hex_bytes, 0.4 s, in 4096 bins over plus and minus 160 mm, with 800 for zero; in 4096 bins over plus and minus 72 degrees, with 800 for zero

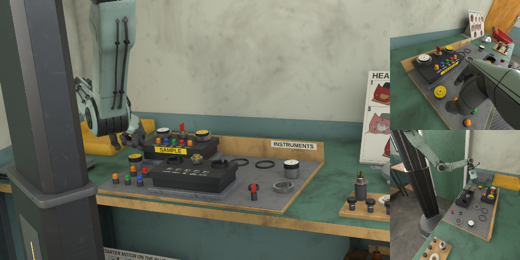R -274 635 1990, -4 93 38, 99 7 -7, 33, tips 19 21 149, 19 92 150, 8 53 89, -13 49 80. Base. Camera 747, -3 29 96, 100 9 0

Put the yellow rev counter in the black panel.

85380E8537F47FD7FAB7C800800800800800800800800800800800800800800800
